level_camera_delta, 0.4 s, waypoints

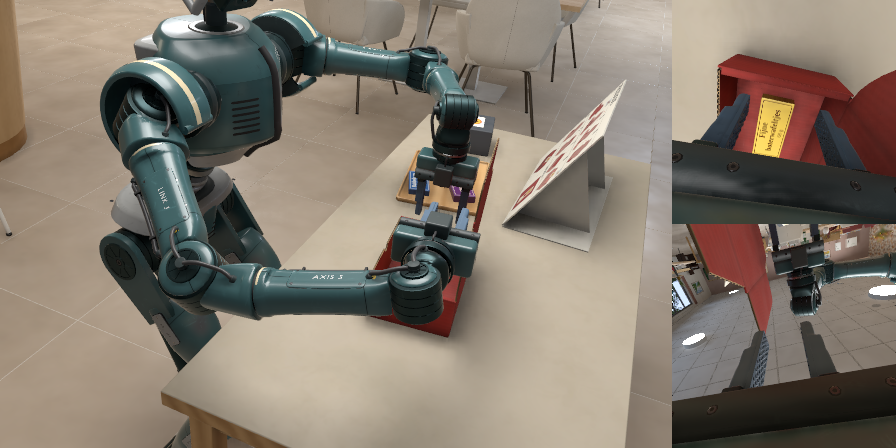R 200 477 823, 33 0 94, -94 1 33, 35. L 244 625 1086, -1 100 -1, 94 0 -33, 69. Base. Camera 746, 4 52 85, 100 -7 0

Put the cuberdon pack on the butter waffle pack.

R500500500 L552506646501495501500 B500500500
